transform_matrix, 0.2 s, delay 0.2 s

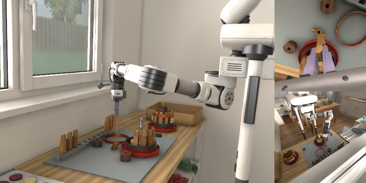R 720 29 196, 1 0 -100, 53 -85 0, 11. Base. Camera 147 1206 494, 36 -92 -14, -93 -37 5
matrix: 0.847 0.531 0.011 0.720 0.531 -0.847 0.004 0.029 0.012 0.002 -1.000 0.196; gripper: 0.011
base: 0.000 0.000 0.000

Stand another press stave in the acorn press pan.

matrix: 0.992 -0.124 0.001 0.620 -0.124 -0.992 -0.003 -0.025 0.001 0.003 -1.000 0.208; gripper: 0.000
